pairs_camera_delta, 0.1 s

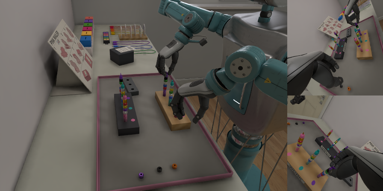R 99 -98 886, -2 84 54, -94 16 -30, 8, tips 15 36 125, 24 58 125, 6 59 126. L 128 59 597, -2 84 54, 83 31 -46, 27, tips 15 -26 124, 23 -68 125, 6 -68 125. Base. Camera 547, 3 -84 -54

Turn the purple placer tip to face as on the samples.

R: position x=+0 y=+2 z=+1 grip=+17 thumb thumb_x=+0 thumb_y=-10 thumb_z=-1 index index_x=+0 index_y=+10 index_z=+0 middle middle_x=+0 middle_y=+10 middle_z=-1 | L: position x=+0 y=+0 z=+0 grip=+1 thumb thumb_x=+0 thumb_y=+1 thumb_z=+0 index index_x=+0 index_y=+0 index_z=+0 middle middle_x=+0 middle_y=+0 middle_z=+0
